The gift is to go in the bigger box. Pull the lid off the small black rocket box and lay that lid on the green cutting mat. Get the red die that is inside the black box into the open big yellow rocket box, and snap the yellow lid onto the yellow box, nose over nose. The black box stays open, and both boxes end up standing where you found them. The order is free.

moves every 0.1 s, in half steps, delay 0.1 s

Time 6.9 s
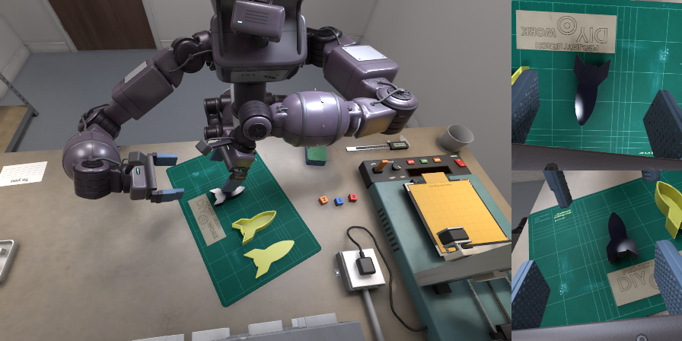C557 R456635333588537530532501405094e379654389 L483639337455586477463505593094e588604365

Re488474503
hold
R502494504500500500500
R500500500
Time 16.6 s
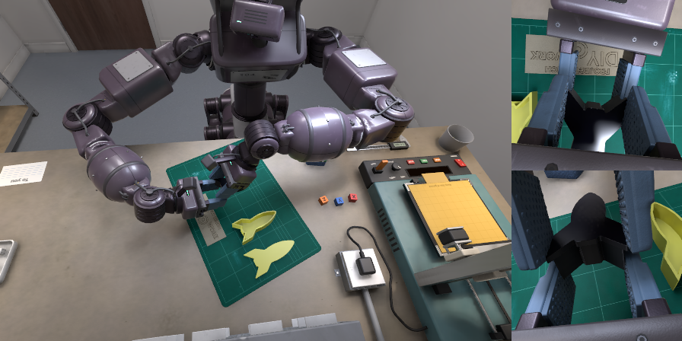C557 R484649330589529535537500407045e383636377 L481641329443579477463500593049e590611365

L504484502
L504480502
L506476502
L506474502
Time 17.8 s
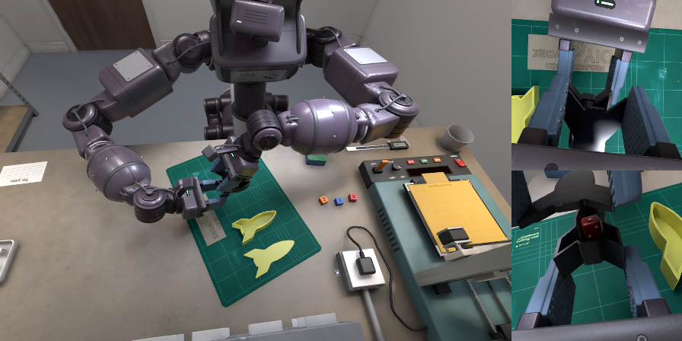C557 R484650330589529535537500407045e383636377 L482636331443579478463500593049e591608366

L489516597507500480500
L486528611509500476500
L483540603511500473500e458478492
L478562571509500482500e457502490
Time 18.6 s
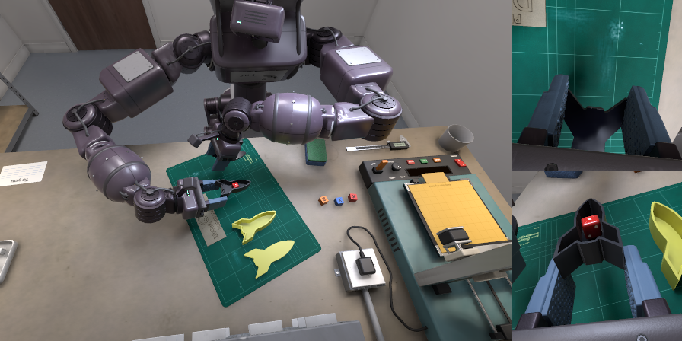C557 R484650330589529535537500407045e383637377 L475656357461591485463500593049e580608363

L488552495e488532499
L494534496e494520498
L498528498500500500510
hold
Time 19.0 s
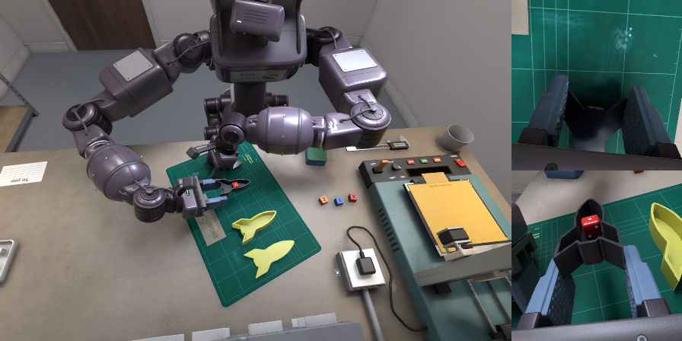C557 R484650330589529535537500407045e383637377 L473667356460591485463499593049e577615362

L502506500
hold
L500506500
hold
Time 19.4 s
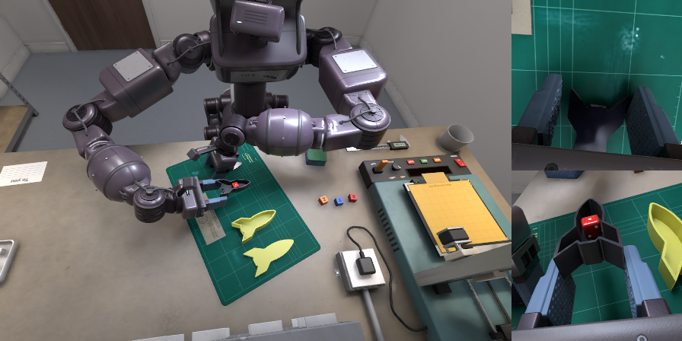C557 R484650330589529535537500407045e383637377 L473667356460590485463499593059e577616362

hold
R500502498512502505500 L500498500
R502504496531506512500 L500490500
R506508492553512523500e511480485 L502472500
R509508488570516533500e517474479 L504452498498500500500
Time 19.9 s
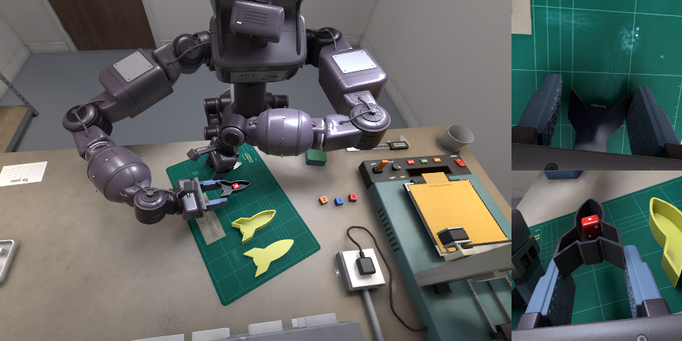C557 R484650329588529537534515407045e384635375 L473666356460591485463499593059e577614362

R511510481582520540500e525472475 L512444491498500502500
R515514477590524544500e531478470 L521446483498500504500
R520512469594526545500e536480466 L533452474496500508500
R524508467595526547500e542482464 L543458470497500510500
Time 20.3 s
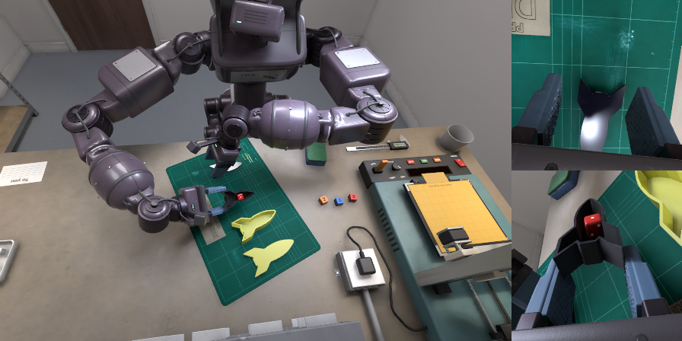C557 R487653325585531542510570430045e390630369 L476655354459590483463500593059e583609363

R524502465590526546500e544480464 L548464464497500512500
R524498467582526544500e542478468 L548466462495500512500
R521494471572524538500e537480474 L548468464495500510500
R517492477564522533500e529482481 L548468464497500510500
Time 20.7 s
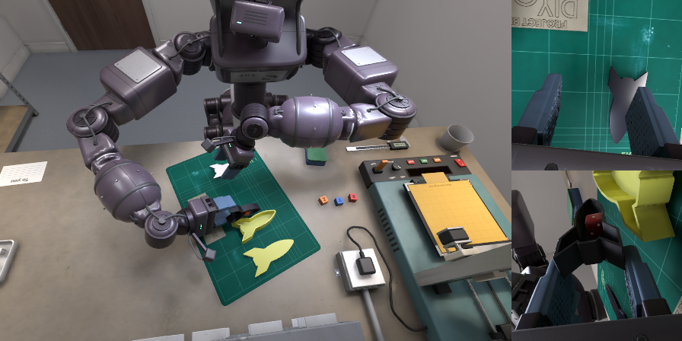C557 R491653319583531546474595483045e399626363 L485648347452585480463500593059e595608367

R511490483557520527500e519482487 L548468464497500510500
R509488488553520525500 L546468464497500512500
R509490490551518523500 L540474462495500510500
R507488490547518524500 L528480463497500510500
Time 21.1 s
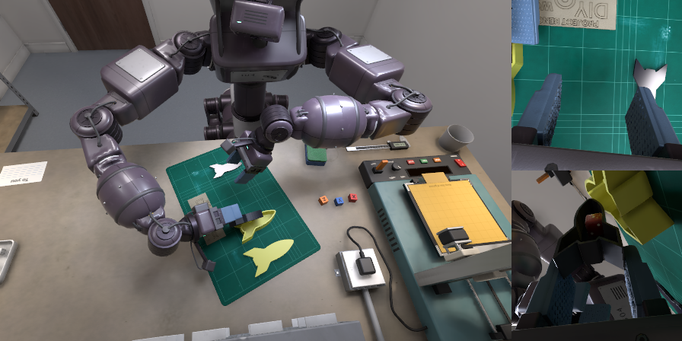C557 R494651316583529547458588520045e401624361 L493642340446582479463500593059e603608370

R507488490543516522500 L511492473
R505484490539514518500 L497500484
R506486494533512514500 L492504494
R504488494525510511500
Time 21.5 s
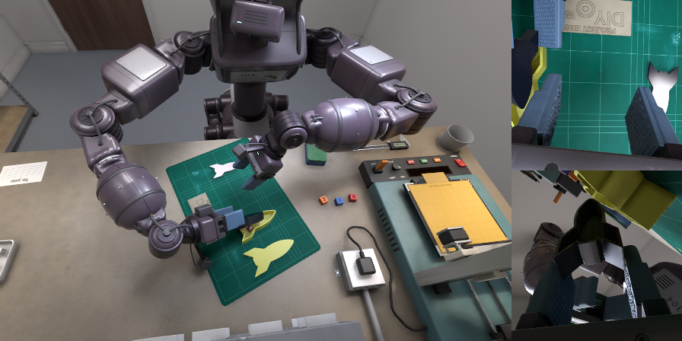C557 R495649313584528546449570550045e403621360 L497639335443579477463499593059e606610371

R504494496512504507500
R502498498
R500500500500500500500
hold
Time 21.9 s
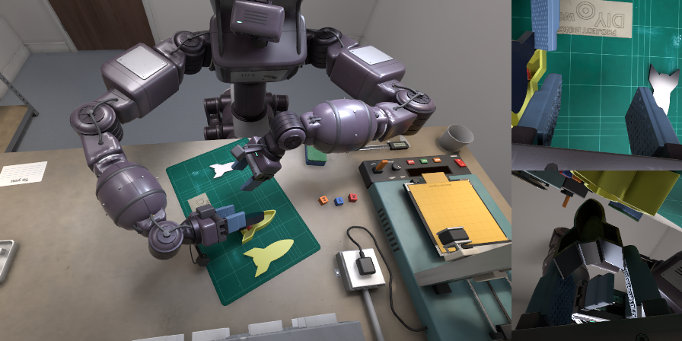C557 R496647313584527546448561559045e404619359 L496640334443579477463500593059e605610371

hold
R496510504482494491500
R493520510461486482500
R487524519438478471500e483522511
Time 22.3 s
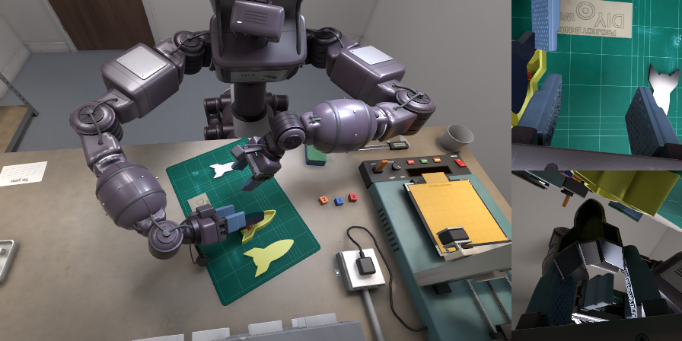C557 R496648313584528546449568553045e403621360 L496640335443579477463500593059e605610371

R483520525424472462500e475520515 L500500500
R478512533416470458500
R476508535416472456500
R476500535414474456500
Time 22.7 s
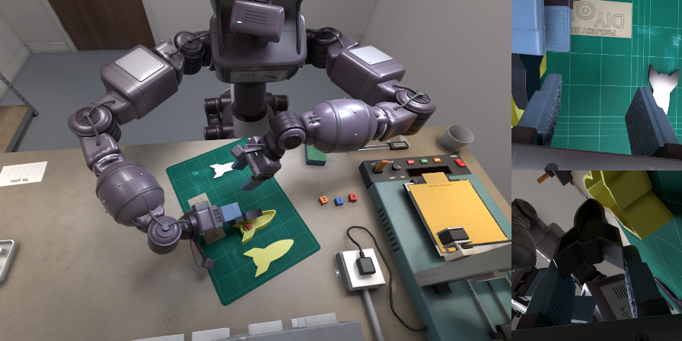C557 R492652319584530546466594502045e397625364 L496640335443579477463500593059e605610371

R476496537414474456500
R476494535412476456500
R478494533414476458500e460514534
R481494527412476458500e466512532
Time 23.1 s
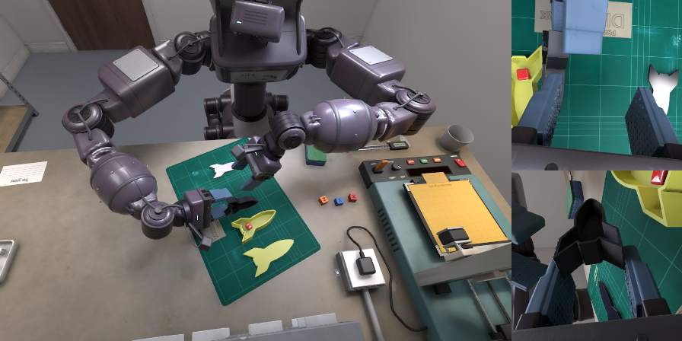C557 R487651326585530542499582443045e388629371 L496640335443579477463500593059e605610371

R485492521412476458500e471516527
R487494515412478460500e477522525
R490498508414478462500e485526519
R496496502430482469500
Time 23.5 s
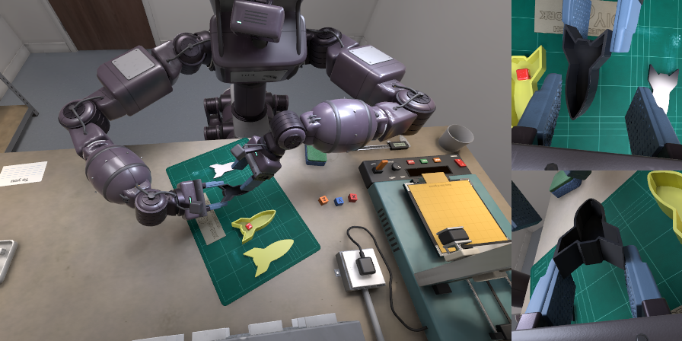C557 R484650329587530538525540412045e384632375 L496640335443579477463500593059e605610370

R498496500453488480500
R500498500477494489500
R500500500492498496500
hold
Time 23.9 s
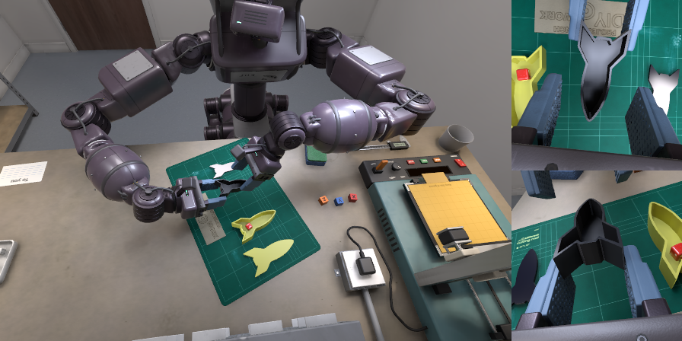C557 R483649330589529535537500407045e383636377 L496640335443579477463500593059e605610371

hold
R500500500500500500500
L498504500500500500485
L496514498
L492524496
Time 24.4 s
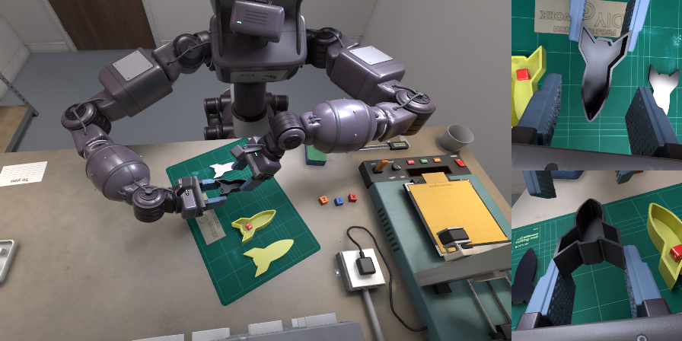C557 R483649330589529535537500407045e383636377 L496640335443579477463500593059e605610371

R500500500 L488530495500502500500
L488532495
L490528497
L494520498
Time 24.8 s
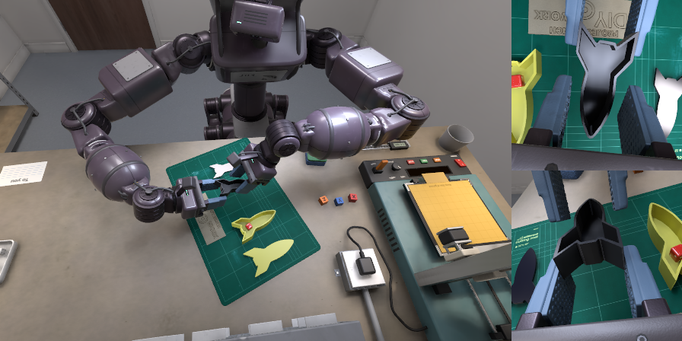C557 R483649330589529535537500407045e383636377 L494646334443579478464500593044e603613369

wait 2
L500500500
L500500500500500500460
L500500500500500500460
L500500500500500500460
hold
